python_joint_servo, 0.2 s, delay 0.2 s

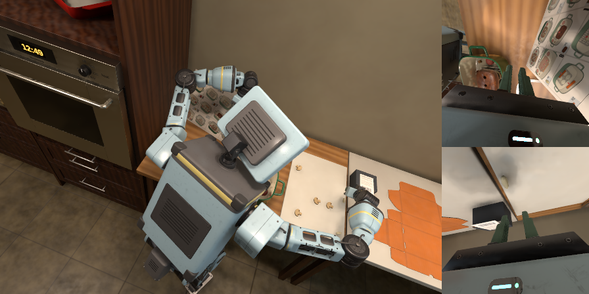R joints 128 65 -109 78 108 -39 -18, 665 -455 961, 64 27 -72, -39 92 0, 29. L joints 147 40 -102 91 126 -110 -28, 457 236 1114, -31 5 -95, 94 16 -30, 15. Torso joints 401. Base. Camera -431 -294 2081, 54 34 -77, 67 -73 15
right.servo_j([2.230, 1.141, -1.905, 1.366, 1.891, -0.684, -0.307])
right.gripper.move(0.029)
left.servo_j([2.568, 0.692, -1.786, 1.591, 2.192, -1.926, -0.483])
left.gripper.move(0.015)
torso.move(0.401)
base.move(0.000, 0.000, 0.000)

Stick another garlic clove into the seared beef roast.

right.servo_j([2.128, 1.173, -1.900, 1.384, 1.883, -0.591, -0.332])
right.gripper.move(0.023)
left.servo_j([2.567, 0.692, -1.787, 1.590, 2.191, -1.926, -0.484])
